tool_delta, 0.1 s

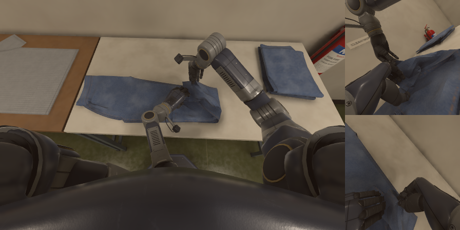R 99 522 417, 4 97 -25, -16 25 95, 0, tips 13 41 125, 22 52 126, 1 51 125, -13 47 122, -28 49 109. L 63 590 351, 41 78 48, -50 63 -59, 37, tips 15 -21 125, 21 -73 126, 4 -73 126, -12 -73 121, -28 -75 109. Base. Head 0 66. Camera 1459, 0 91 40, 100 0 0

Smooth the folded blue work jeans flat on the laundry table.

R506506512503500501501t507539478i497477489m503489494r500500500l500500500 L500504496496500500501t500500500i500500500m500500500r500500500l500500500 B500500500
